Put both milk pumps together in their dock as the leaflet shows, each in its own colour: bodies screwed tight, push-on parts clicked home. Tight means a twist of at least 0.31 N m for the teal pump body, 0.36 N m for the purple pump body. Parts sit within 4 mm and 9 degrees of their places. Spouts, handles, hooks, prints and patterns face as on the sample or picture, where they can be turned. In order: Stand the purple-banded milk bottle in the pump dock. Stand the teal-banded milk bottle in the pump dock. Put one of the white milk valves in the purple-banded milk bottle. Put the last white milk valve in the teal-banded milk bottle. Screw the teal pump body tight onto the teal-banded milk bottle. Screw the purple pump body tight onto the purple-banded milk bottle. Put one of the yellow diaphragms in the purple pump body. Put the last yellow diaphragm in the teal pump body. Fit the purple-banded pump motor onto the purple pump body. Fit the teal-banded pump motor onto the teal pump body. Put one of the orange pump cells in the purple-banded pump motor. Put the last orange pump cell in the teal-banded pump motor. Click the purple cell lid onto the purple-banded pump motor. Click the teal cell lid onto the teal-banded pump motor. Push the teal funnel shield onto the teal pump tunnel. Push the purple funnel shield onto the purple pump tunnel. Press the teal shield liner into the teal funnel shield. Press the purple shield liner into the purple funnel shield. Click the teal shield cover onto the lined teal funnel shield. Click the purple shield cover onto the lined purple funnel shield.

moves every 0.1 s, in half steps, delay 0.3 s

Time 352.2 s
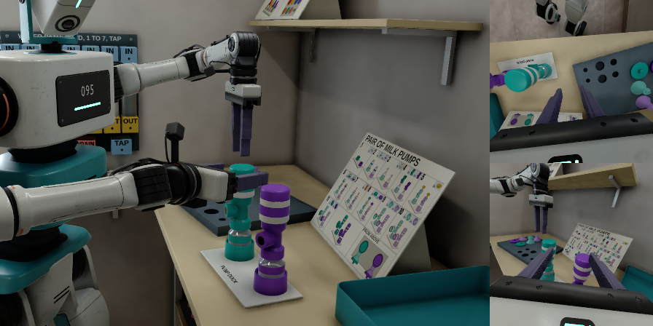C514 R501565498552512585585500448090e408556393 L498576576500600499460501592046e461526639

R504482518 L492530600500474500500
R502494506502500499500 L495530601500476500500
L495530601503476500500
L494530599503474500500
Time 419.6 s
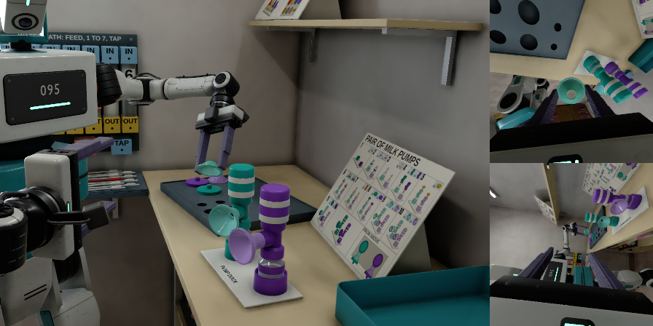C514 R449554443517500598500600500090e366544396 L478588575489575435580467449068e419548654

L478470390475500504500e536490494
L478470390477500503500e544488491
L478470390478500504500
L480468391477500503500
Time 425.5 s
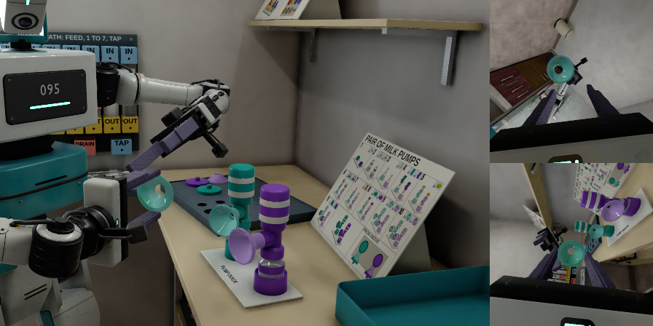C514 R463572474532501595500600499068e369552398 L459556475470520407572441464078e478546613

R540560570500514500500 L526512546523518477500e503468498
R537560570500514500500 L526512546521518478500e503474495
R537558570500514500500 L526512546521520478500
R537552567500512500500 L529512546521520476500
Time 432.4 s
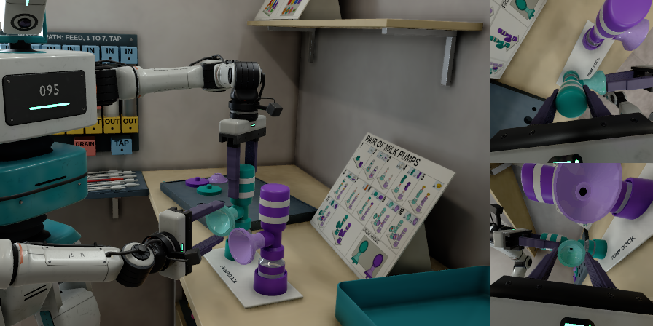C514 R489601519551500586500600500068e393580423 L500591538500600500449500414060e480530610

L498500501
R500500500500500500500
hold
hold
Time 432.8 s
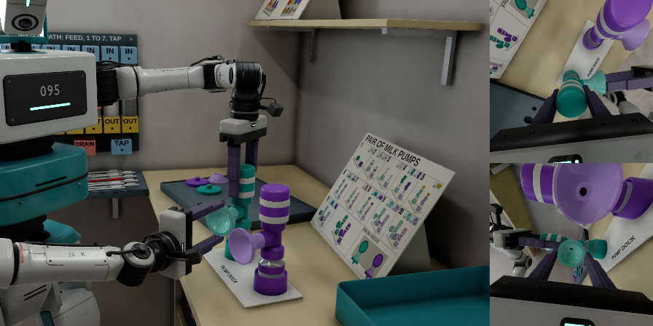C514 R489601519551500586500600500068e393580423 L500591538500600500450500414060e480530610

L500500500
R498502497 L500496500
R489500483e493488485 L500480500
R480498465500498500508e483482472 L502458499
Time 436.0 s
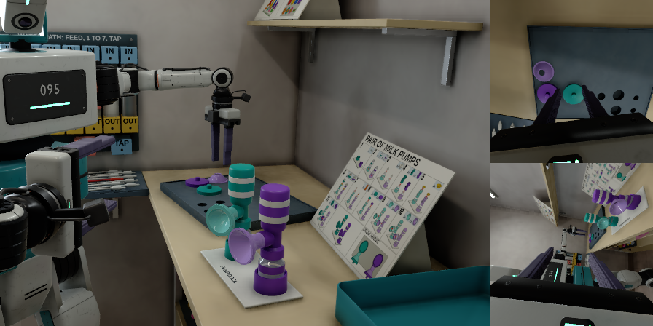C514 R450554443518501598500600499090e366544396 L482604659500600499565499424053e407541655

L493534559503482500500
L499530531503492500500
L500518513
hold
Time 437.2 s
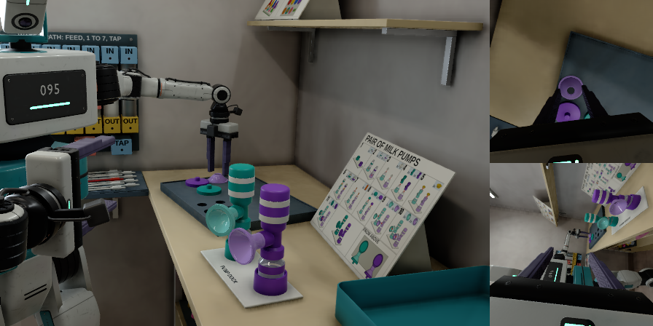C514 R450554443518501598500600499090e366544396 L479620681500600500581500441053e408544655

L526502482
L523502484499500498530
L513500490
hold
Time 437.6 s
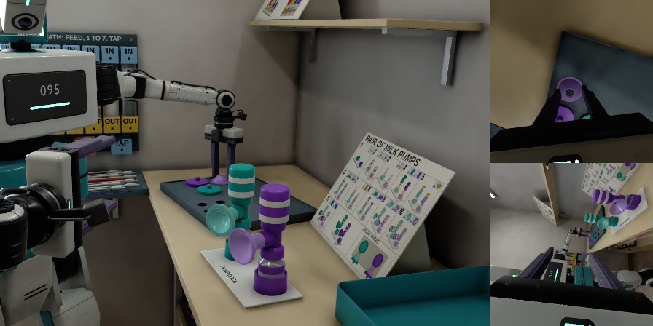C514 R450554443518501598500600499090e366544396 L483622677499600500581500441053e412544655

L500500500
hold
hold
hold
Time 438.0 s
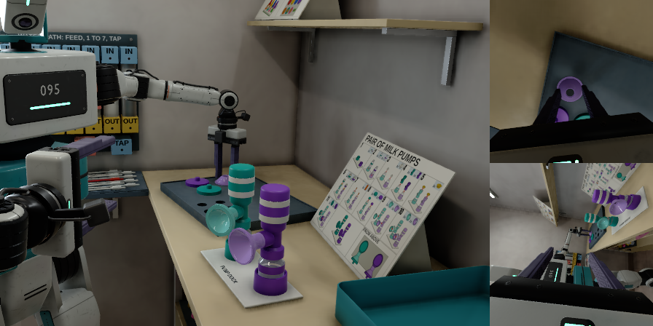C514 R450554443518501598500600499090e366544396 L485622675500600500581500441056e414544655

L498506501
L497514502
L497516502
L498514501
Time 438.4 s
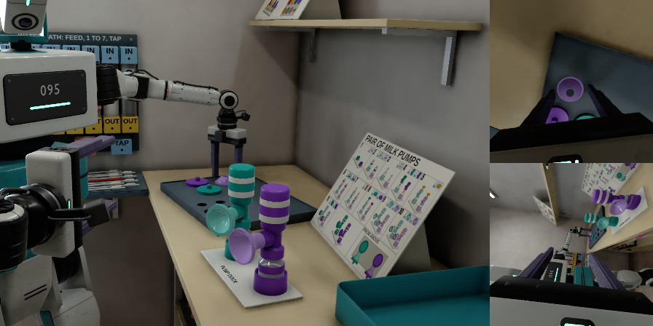C514 R450554443518501598500600499090e366544395 L485623676500600500580500441083e414544655

L500508500
hold
hold
L500504500500500500477
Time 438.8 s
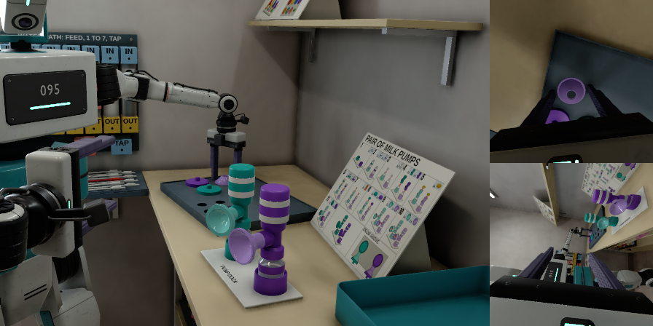C514 R450554443518501598500600499090e366544396 L485625676500600500581500441083e414545655

hold
hold
hold
hold
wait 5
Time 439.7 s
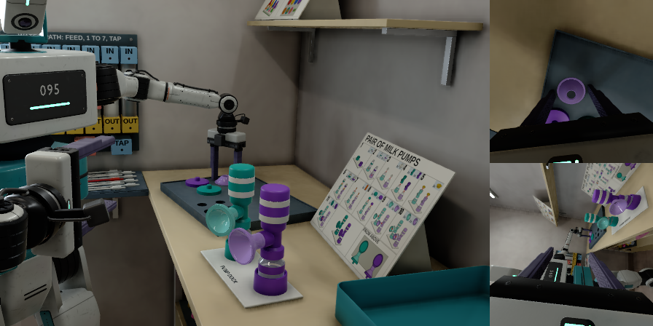C514 R450554443518501598500600499090e366544396 L485625676500600500581500441083e414545655

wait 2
L499482498
L499462488497500500500
L499444463493500501500
L499438437488502501500e490500500
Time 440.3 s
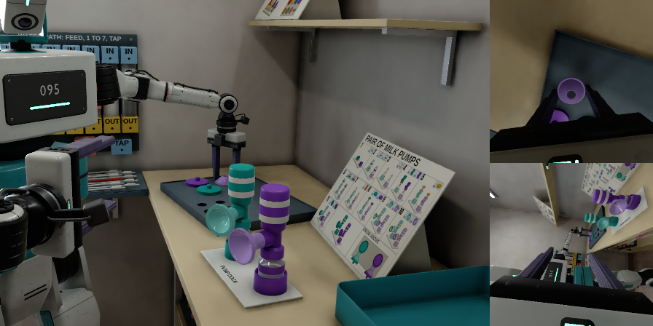C514 R450554443518501598500600499090e366544396 L485625676500600500581500441069e414545655

L498450413482502504500
L497466396478500504500
L496472388478500504500
L498474387477502503500e502512499
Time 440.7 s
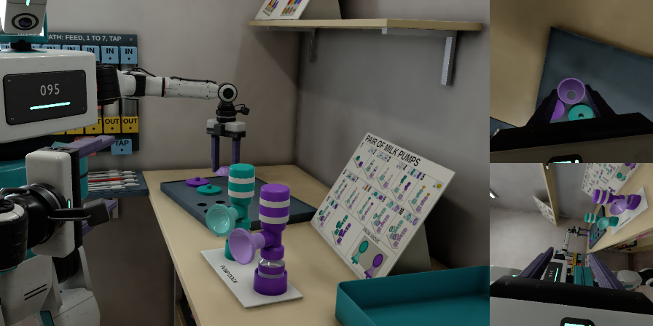C514 R450554443518501598500600499090e366544396 L485614668500600495580497440069e411544655

L495474387477502503500
L494474388477500503500
L494474388475500504500
L495474387475500504500e512510499
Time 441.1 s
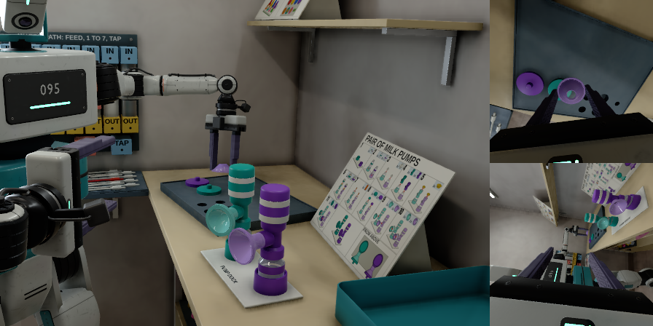C514 R450554443518501598500600499090e366544396 L484607645497598480580490441069e411545655

L494472388477502503500e512512499
L492472389477502503500e512508499
L491472388477500503500e516506498
L491472388477500503500e519502498
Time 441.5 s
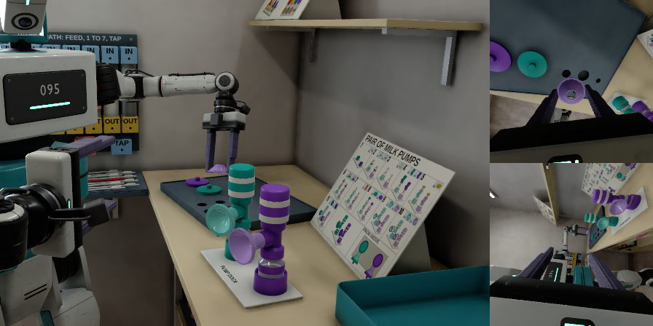C514 R450554443518501598500600499090e366544396 L482602620495593464580483443069e412546655

L490472391477502503500e517504499
L489472392477500503500e519504498
L488470390477500503500e523502497
L488470390475500504500e528500496
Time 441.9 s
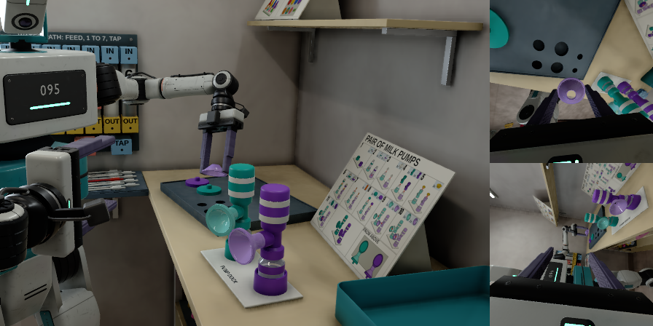C514 R450554443518501598500600499090e366544396 L480595595492586450580475446069e415547654

L488470390475502504500e529500498
L486470391476502501500
L486470391476500501500
L485470390477500503500
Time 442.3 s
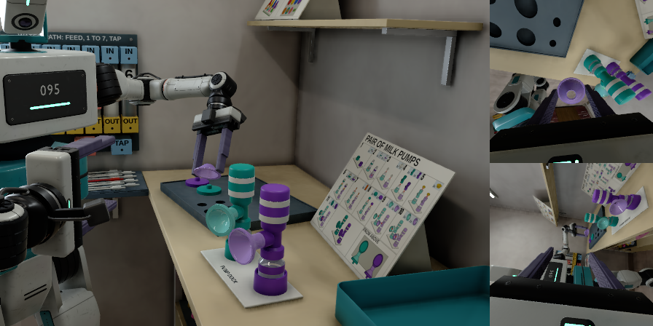C514 R450554443518501598500600499090e366544396 L477589571489576436581469450069e421548653

L483470391477500503500
L485470393477500503500
L483470394477500503500
L482470392477500503500
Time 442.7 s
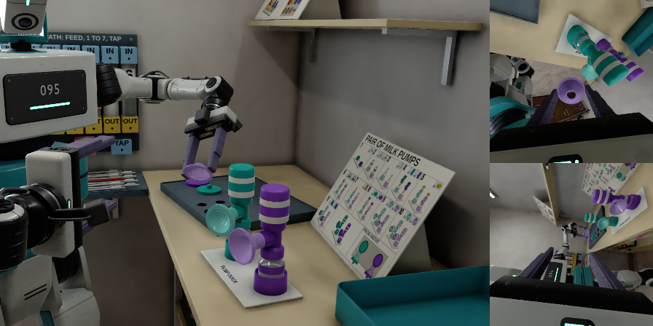C514 R450554443518501598500600499090e366544396 L473582547487564424581463455069e430545652

L480470394477500503500
L481468395476500501500
L481468395477498500500
L480470394478498502500
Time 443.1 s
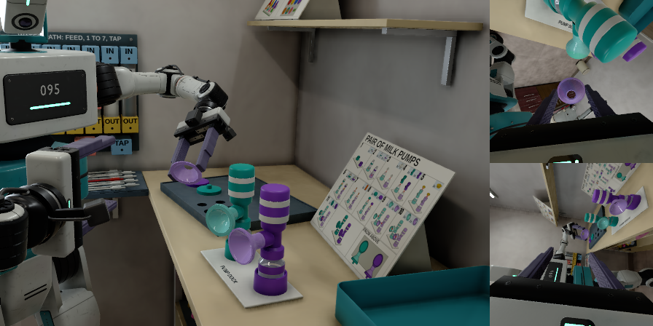C514 R450554443518501598500600499090e366544396 L469576524485550415582458461069e444539647

L477470393477500503500
L479470395477500503500
L479468395477500500500
L476468394477500500500
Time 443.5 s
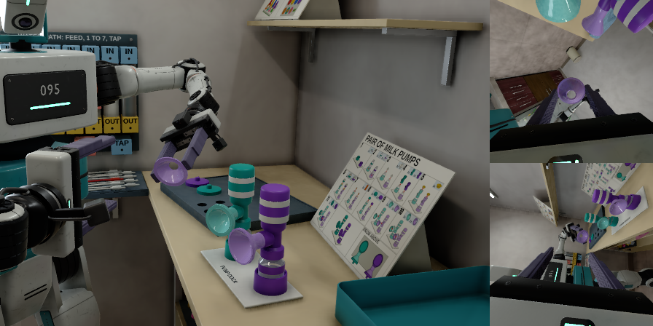C514 R450554443518501598500600499090e366544396 L464569500484535408583454468069e461533635

L474468396477500503500
L475468397477498503500
L476470402478498502500e537530395
L477474409480500500500e526530401
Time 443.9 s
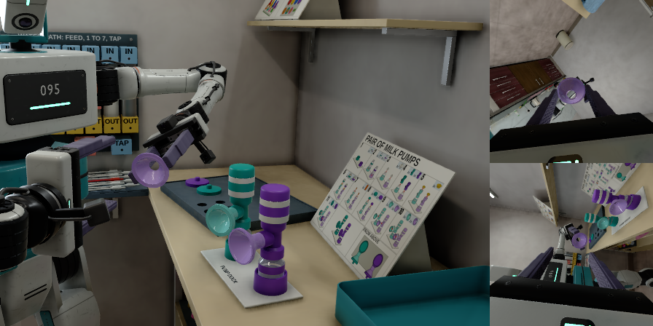C514 R450554443518501598500600499090e366544396 L458562477482519404584451474069e477535616

L483480430486500501500e515524422
L490488452491498502500
R500500500 L497494477
L501498492499500498500
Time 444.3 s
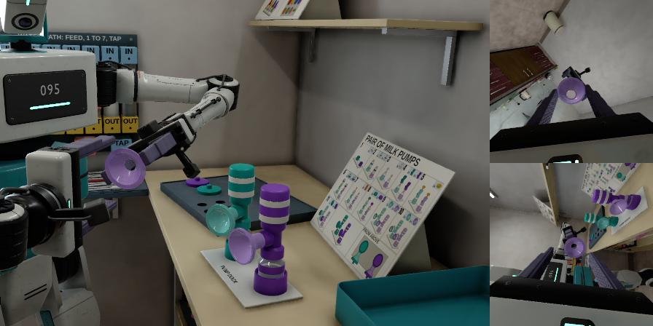C514 R450554443518501598500600499090e366544396 L451556456481504402585450482069e485542594

L502500499
hold
R500500503
R500502516503500500500
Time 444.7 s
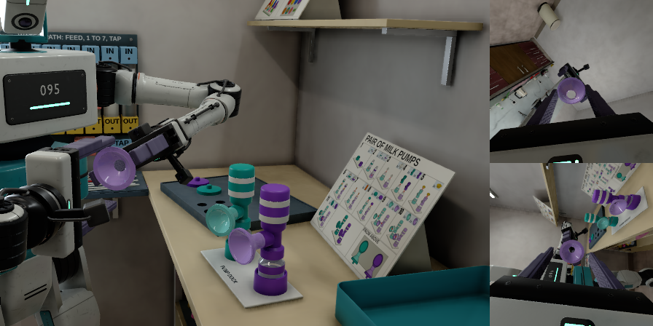C514 R450554443518501598500600499090e366544396 L450554450482500402585450484069e486543587

R501502530
R503500533
R504500528
R502502516
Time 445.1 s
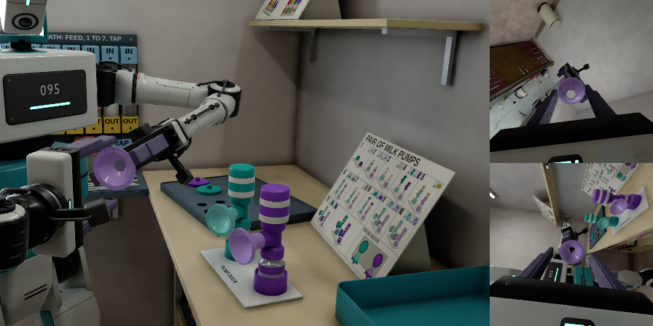C514 R450554445518500598500600500090e365544395 L450554450481500402585450484069e486543587

hold
R500500500
R500500500500500500470
hold
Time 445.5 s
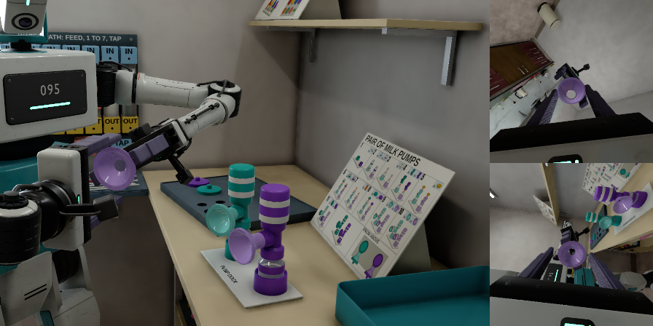C514 R450554450518500598499600501090e365544395 L450554450482500402585450484069e486543587

hold
hold
hold
hold
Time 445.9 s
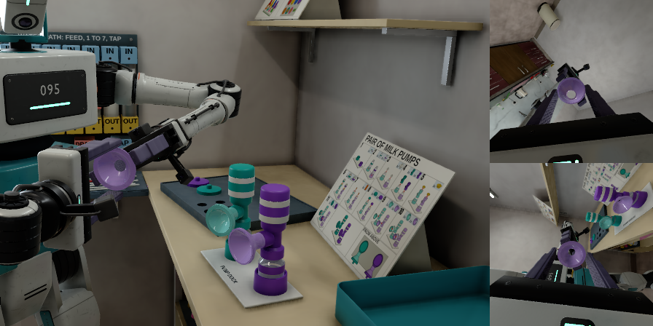C514 R450554450518500598499600500069e365545395 L450554450482500402585450484069e486543587

hold
hold
L500502500500500500515
hold
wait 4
